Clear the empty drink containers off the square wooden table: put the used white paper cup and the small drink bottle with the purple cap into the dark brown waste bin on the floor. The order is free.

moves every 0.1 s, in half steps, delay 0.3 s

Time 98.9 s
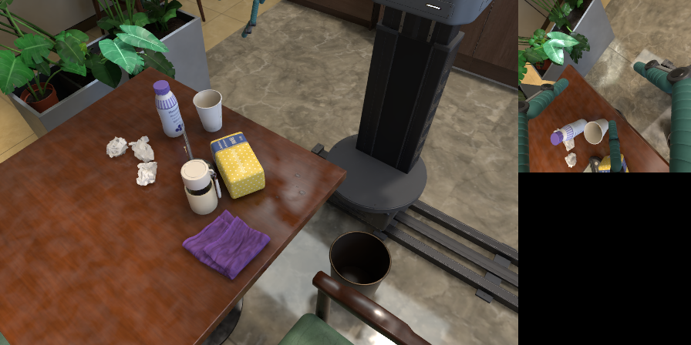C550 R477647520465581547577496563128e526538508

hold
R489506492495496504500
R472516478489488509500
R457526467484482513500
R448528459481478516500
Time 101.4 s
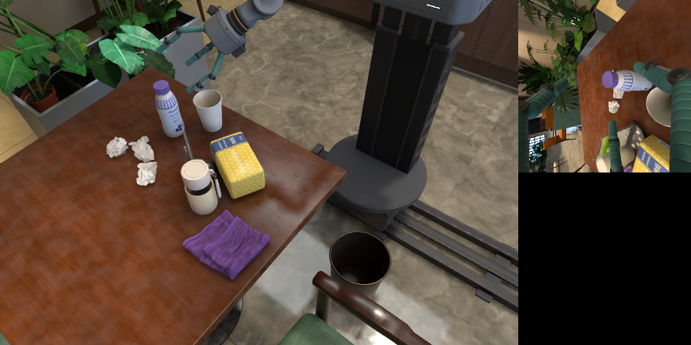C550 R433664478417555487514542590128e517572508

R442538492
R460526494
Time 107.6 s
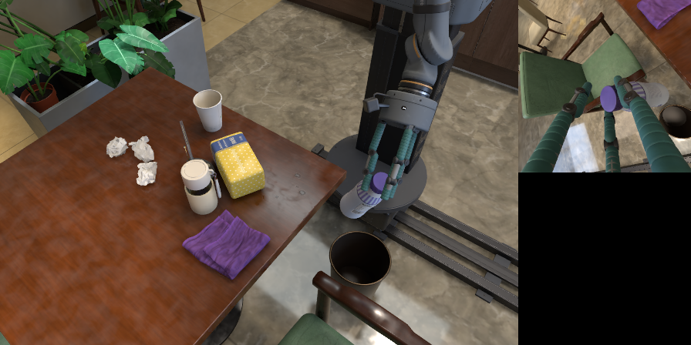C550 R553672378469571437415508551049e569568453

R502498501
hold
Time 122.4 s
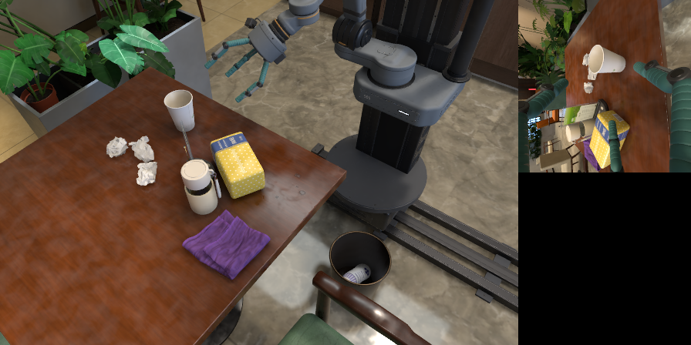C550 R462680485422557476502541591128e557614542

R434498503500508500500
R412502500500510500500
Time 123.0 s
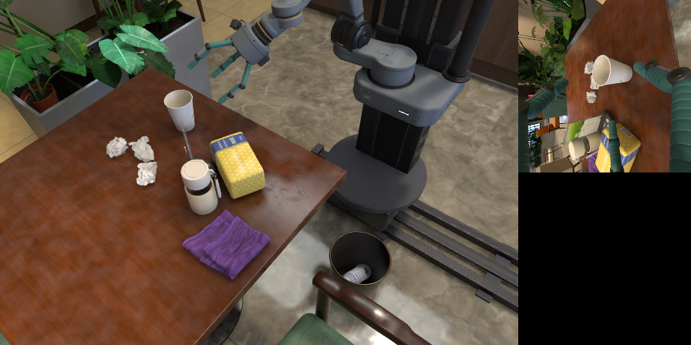C550 R450681485421558480507541591128e549615537

R423546485
R439540486
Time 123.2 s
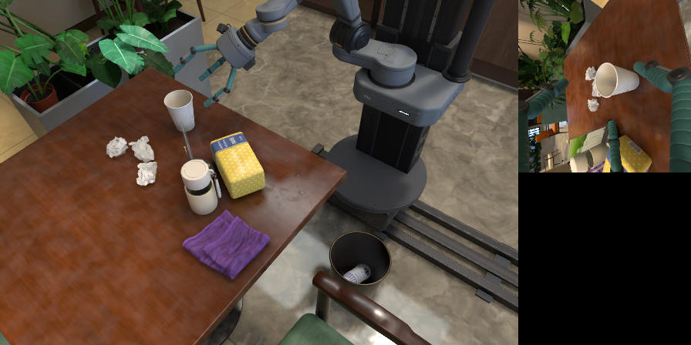C550 R437684484421559483510541591128e542617531

R458528490
R479512495
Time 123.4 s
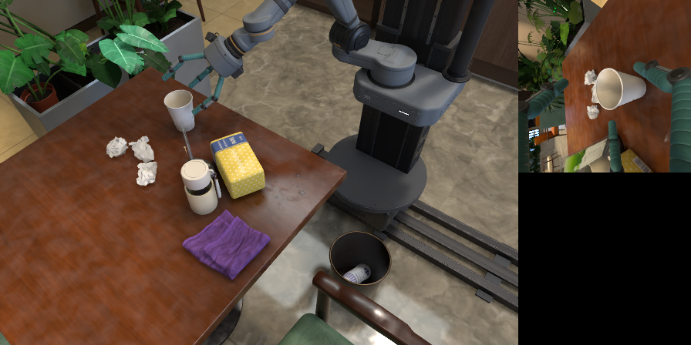C550 R429689483421558484511541591128e534621527

hold
hold
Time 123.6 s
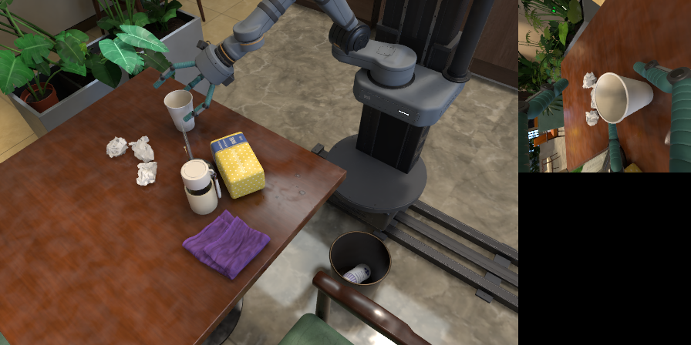C550 R422694481420558484511540591128e527625524

hold
R500500500
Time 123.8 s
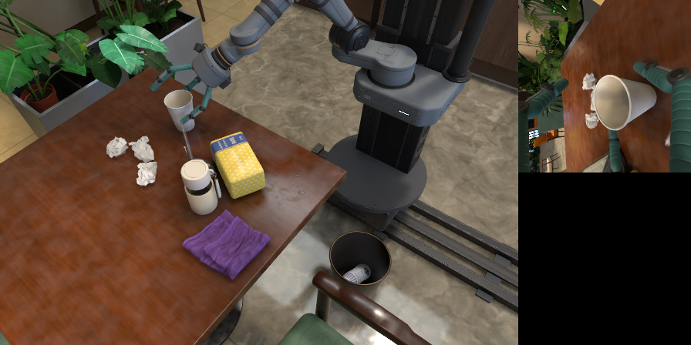C550 R421695481420558483511541591128e525626523

hold
R500500500500500500460
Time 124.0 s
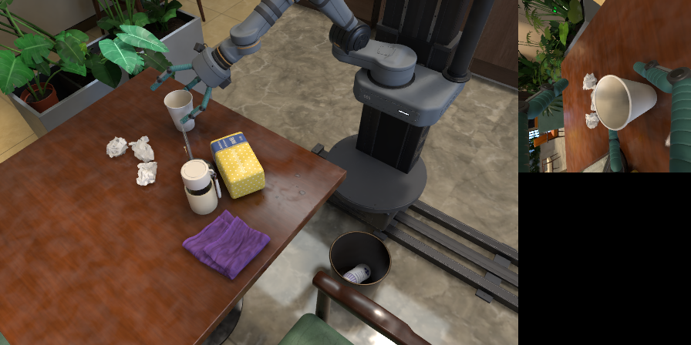C550 R421695481420558483511541591128e525627523

R500500500500500500460
R500500500500500500460
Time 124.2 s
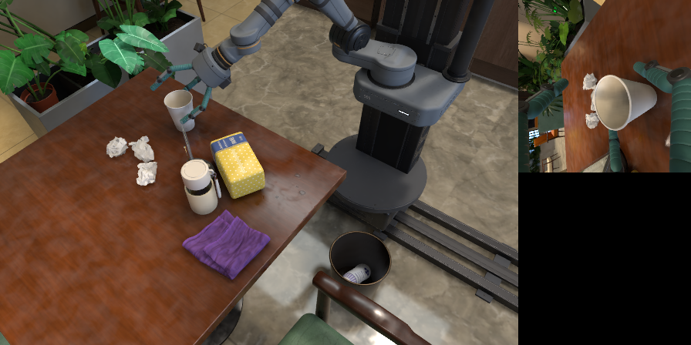C550 R421695481420558483511541591128e525627523

R500500500500500500460
R500500500500500500464
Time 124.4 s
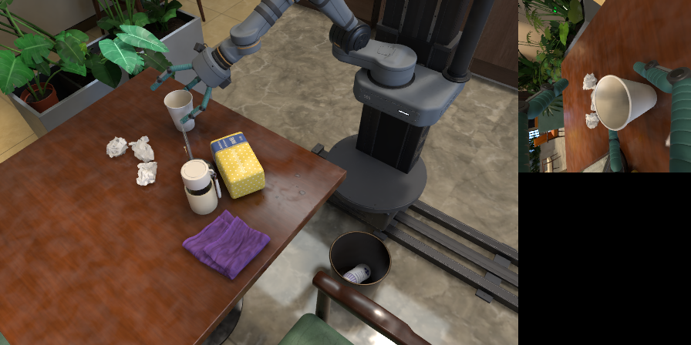C550 R421695481420558483510541591126e525627523

hold
hold
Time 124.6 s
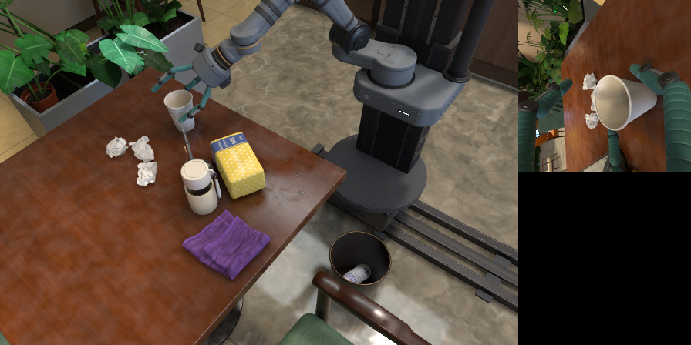C550 R421695481420558483510541591112e525627523

hold
hold
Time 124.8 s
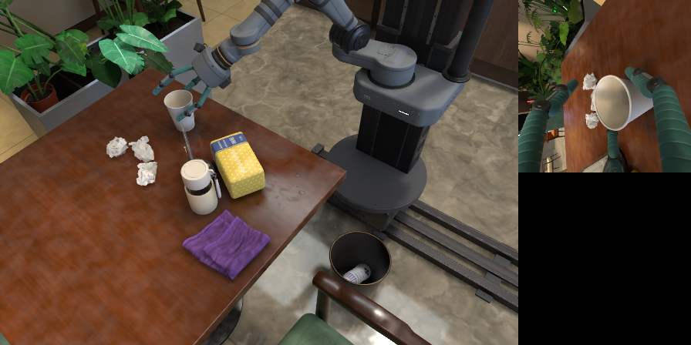C550 R421695481420558483510541591094e525627523

hold
R507488505
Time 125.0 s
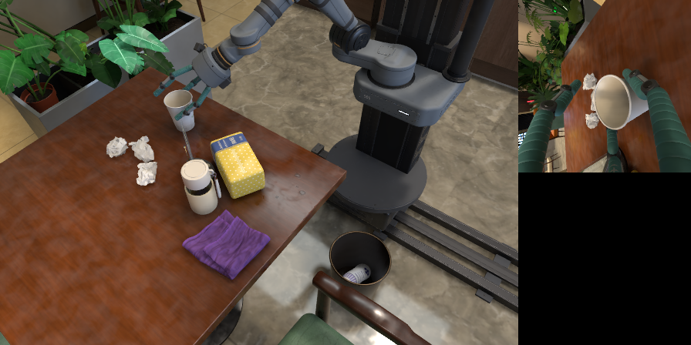C550 R421695481420558483510541591087e525627523

R519466515500502500500
R534450536502506501500
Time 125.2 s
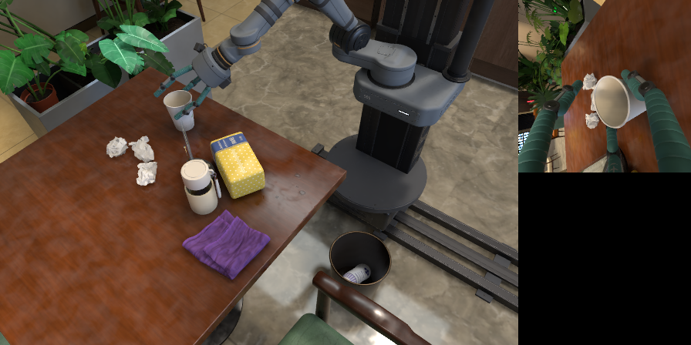C550 R421695481420558483510541591082e525627523

R548448560502512501500
R560458578502516501500
